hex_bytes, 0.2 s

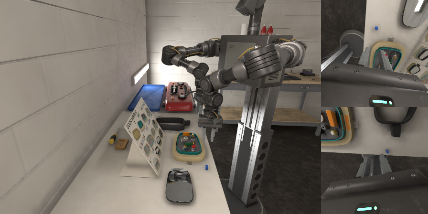R 263 478 1178, 0 100 0, -21 0 98, 31. L 237 477 822, -1 100 -1, -99 0 14, 29. Base. Camera 625, 0 35 94, 100 0 0

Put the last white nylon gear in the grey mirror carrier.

82983A812800801856B7481B80183280080079CBD17FE8007FD
